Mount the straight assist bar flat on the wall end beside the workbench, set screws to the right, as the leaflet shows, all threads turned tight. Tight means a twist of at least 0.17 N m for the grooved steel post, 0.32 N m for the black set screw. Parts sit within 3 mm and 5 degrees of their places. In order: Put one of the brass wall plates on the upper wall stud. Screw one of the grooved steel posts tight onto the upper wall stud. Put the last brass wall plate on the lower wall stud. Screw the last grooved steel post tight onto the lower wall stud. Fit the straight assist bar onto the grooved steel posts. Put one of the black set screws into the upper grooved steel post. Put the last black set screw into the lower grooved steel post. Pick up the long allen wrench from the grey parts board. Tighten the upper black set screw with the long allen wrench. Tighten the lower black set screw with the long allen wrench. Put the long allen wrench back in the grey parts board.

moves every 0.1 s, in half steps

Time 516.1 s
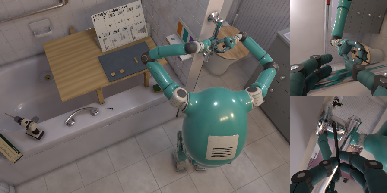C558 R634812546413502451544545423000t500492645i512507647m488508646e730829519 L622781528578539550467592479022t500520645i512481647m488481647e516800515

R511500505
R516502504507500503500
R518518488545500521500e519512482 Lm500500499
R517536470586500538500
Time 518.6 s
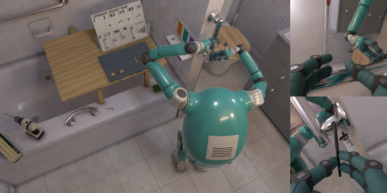C558 R633839547406507466473545585000t500492645i512507646m488508646e724862509 L622781528578539550467592479022t500520645i512481647m488481647e516800515

R502498494487500495500
R502498496487500495500
R501498498
hold
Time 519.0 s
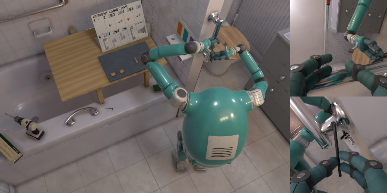C558 R634838546407508465474553581000t500492645i512507646m488508646e725861509 L622781528578539550467592479022t500520645i512481647m488481647e516800515

hold
R506486485461500484500
R512470470423500467500
R512460470409500459500
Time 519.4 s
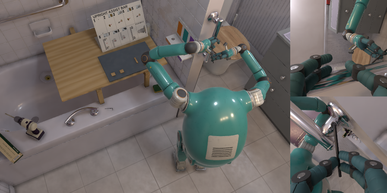C558 R635835543407509463482576563000t500492645i512507646m488508646e729857509 L622781528578539550467592479022t500520645i512481647m488481647e516800515

R509456478407500459500
R505450487407500459500e525430513
R500448494407500459500e517430516
R498450504407500459500
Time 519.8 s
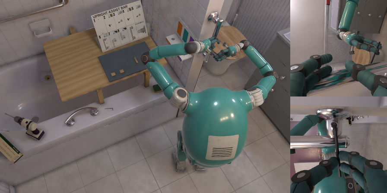C558 R637824539410509456511599499000t500492645i512507646m488508646e735842511 L622781528578539550467592479022t500520645i512481647m488481647e516800515

R495452513406500461500
R491454520406500461500
R488458528410500460500
R487470527425500466500
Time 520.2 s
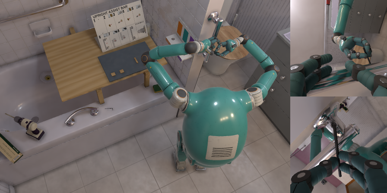C558 R635814543413504452537569438000t500492645i512507646m488508646e732832517 L622781528578539550467592479022t500520645i512481647m488481647e516800515

R489480521443502476500
R495490513469502487500
R500498506489500495500t500528483i500476486m500476487
R504500502
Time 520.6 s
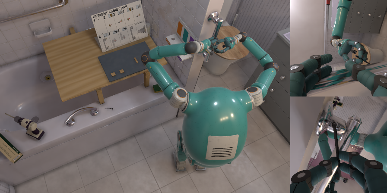C558 R634812546413501451544546423000t500492645i512507646m488508646e730829519 L622781528578539550467592479022t500520645i512481647m488481647e516800515

R506500502
R511500505
R516502503509500504500
R518518488546500519500e519510482
